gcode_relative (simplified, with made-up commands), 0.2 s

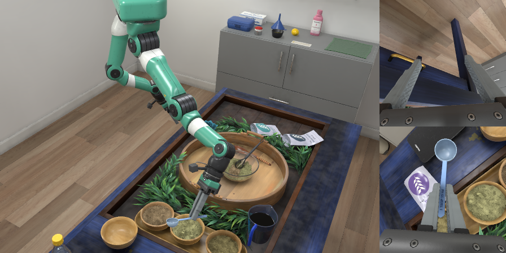R 53 -739 973, -51 -35 -79, -6 93 -37, 11. L 238 200 755, 48 0 -88, 0 100 0, 80. Base. Camera -253 -1595 1941, 26 79 -56, 96 -29 4

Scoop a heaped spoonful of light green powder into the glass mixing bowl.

T1 G91 G1 X14.6 Y-2.6 Z-15.0 A-4.9 B-5.5 C-1.3 S0.2
